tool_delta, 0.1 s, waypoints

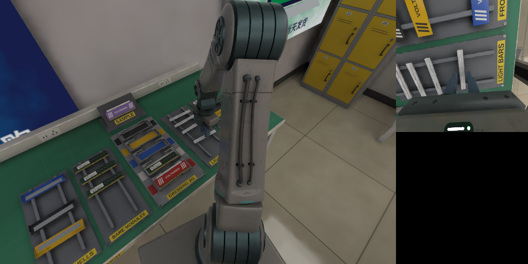R 30 627 543, 0 100 0, 57 -1 -82, 22. Base. Camera 674, 0 76 65, 100 0 0

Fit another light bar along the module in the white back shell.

R501500501501500499500 B500500500
